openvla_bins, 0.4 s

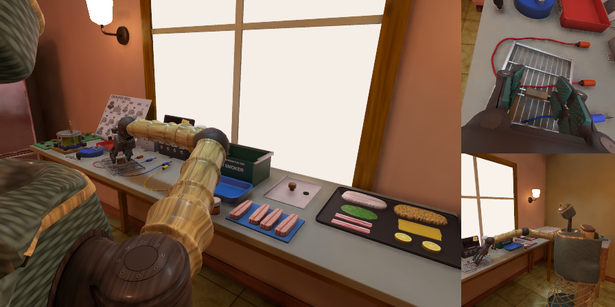R -534 15 1328, -44 56 70, 76 -18 62, 57. Camera 1335, 3 -95 -31

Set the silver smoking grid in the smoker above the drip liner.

128 129 128 128 128 128 71
